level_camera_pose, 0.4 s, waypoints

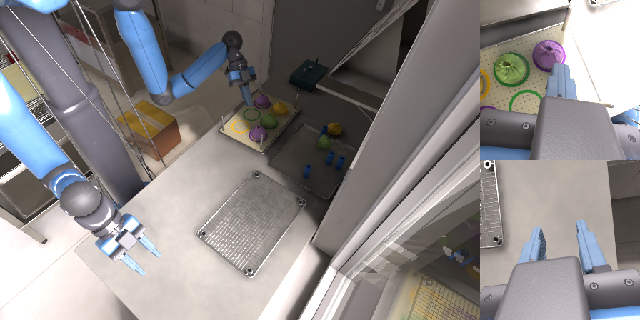R -234 702 226, 48 82 -32, -57 1 -82, 42. L 27 708 812, 27 74 -62, -91 -2 -42, 0. Base. Camera 848, -1 79 61, 100 1 0
R442675307548582468443501418042 L507677453527574438409498458000 B500500500

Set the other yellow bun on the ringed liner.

R442676307548582469443502418042 L524671454538578449424495436052 B500501500
